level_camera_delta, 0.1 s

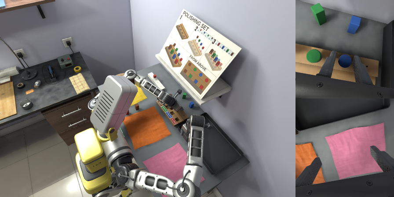R 217 913 432, 0 100 0, 48 0 -88, 110. L 222 1046 763, 52 81 28, 48 0 -88, 38. Base. Camera 1881, 0 78 63, 100 1 0

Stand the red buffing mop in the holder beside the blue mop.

R500500500 L499498499 B500500500
